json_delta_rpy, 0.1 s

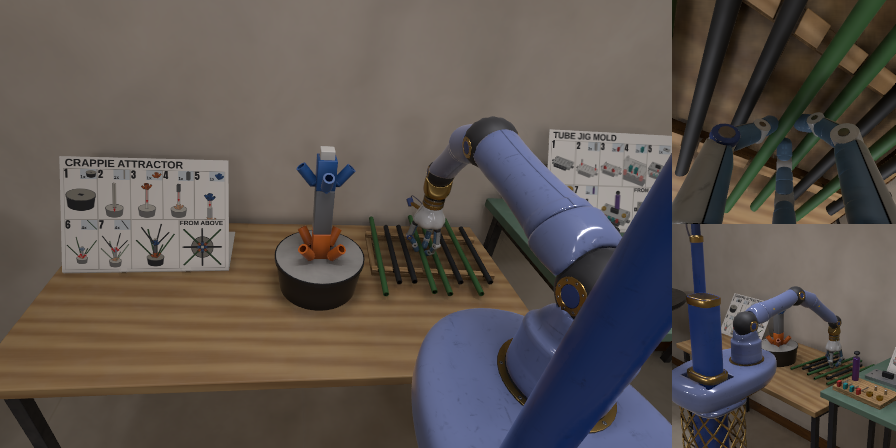R 655 -74 39, 0 0 -100, -17 -99 0, 21, tips 0 -15 147, 17 11 147, -17 10 147. Base. Camera -218 419 704, 82 -20 -53, -19 -98 8

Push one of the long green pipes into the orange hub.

{"arm": {"position": {"x": -4.8, "y": 6.5, "z": 18.1}, "rotation": {"roll": -0.4, "pitch": 0.0, "yaw": 0.3}, "grip": 0.04}}
